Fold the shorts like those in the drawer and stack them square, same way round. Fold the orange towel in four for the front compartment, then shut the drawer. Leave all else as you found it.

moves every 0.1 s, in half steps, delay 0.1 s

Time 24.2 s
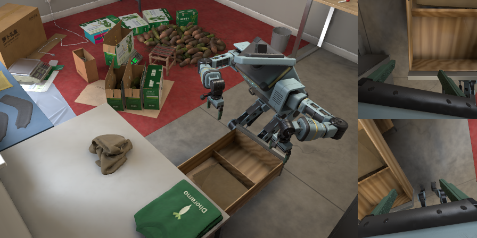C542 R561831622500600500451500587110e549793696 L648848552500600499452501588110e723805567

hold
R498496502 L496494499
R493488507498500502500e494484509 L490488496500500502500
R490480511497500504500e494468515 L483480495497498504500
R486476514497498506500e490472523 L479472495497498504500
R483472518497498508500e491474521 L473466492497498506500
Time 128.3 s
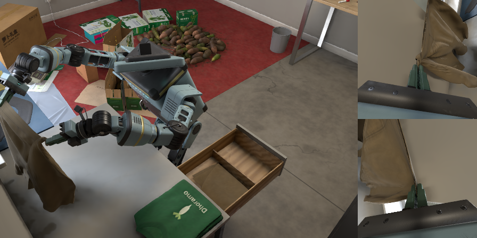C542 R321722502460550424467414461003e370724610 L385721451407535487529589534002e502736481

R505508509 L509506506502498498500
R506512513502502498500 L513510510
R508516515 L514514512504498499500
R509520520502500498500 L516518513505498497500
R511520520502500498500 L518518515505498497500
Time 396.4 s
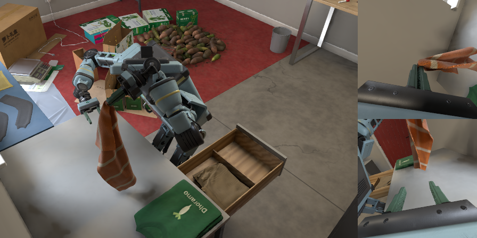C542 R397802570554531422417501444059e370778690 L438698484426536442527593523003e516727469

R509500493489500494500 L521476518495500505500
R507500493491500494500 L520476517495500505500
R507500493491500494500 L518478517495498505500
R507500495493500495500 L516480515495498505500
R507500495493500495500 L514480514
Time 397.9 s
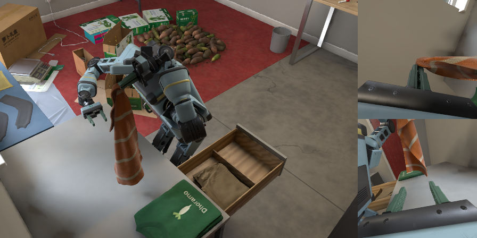C542 R401802567556510418418500443059e374792689 L449686493424525439519597516003e519719473

hold
hold
hold
hold
hold
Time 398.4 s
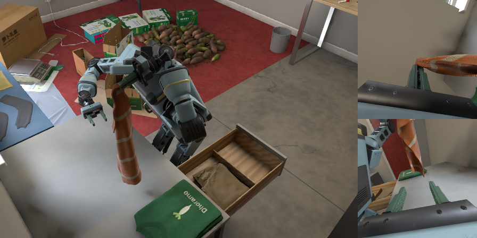C542 R402802567556510418418500443059e374792689 L449686493424525439519597516003e519719473

hold
hold
hold
hold
hold
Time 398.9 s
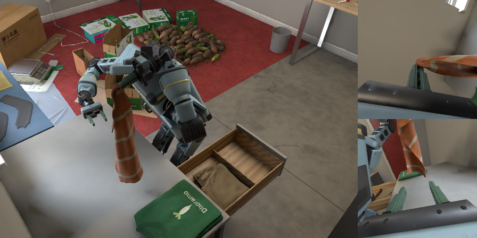C542 R402802567556510418418500443059e374792689 L449686493424525439519597516003e519719473

hold
hold
hold
hold
hold
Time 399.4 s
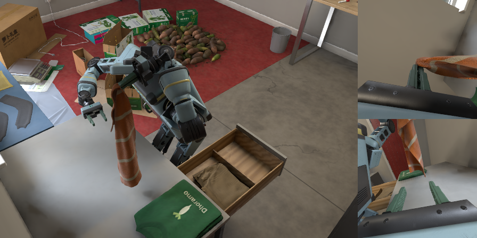C542 R402802567556510418418500443059e374792689 L449686493424525439519597516003e519719473

hold
hold
hold
hold
hold
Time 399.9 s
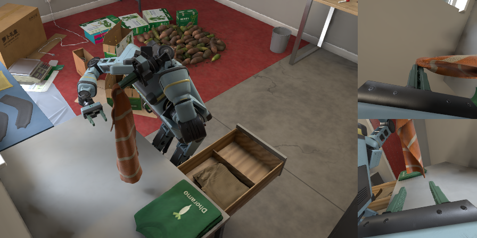C542 R402802567556510418418500443059e374792689 L449686493424525439519597516003e519719473

hold
hold
hold
hold
hold
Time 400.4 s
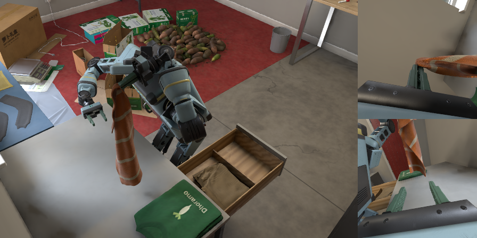C542 R402802567556510418418500443059e374792689 L449686493424525439519597516003e519719473

hold
hold
hold
hold
hold
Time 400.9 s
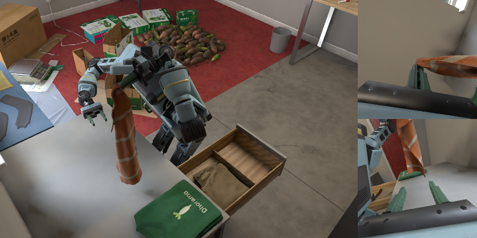C542 R402802567556510418418500443059e374792689 L449686493424525439519597516003e519719473

hold
hold
hold
hold
hold
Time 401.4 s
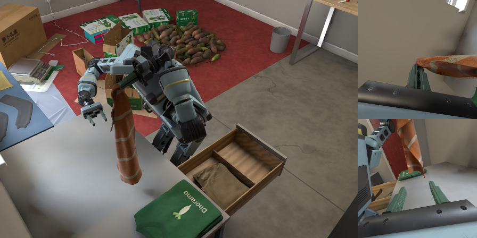C542 R402802567556510418418500443059e374792689 L449686493424525439519597516003e519719473

hold
hold
hold
hold
hold
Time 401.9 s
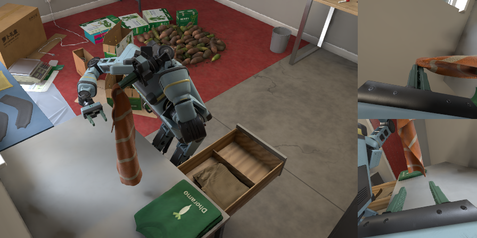C542 R402802567556510418418500443059e374792689 L449686493424525439519597516003e519719473

hold
hold
hold
hold
hold
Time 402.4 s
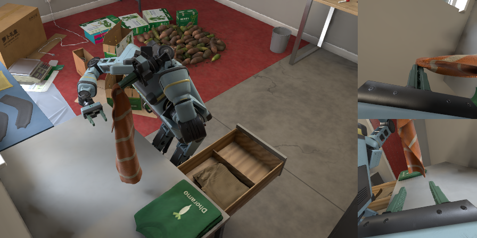C542 R402802567556510418418500443059e374792689 L449686493424525439519597516003e519719473

hold
hold
hold
hold
hold
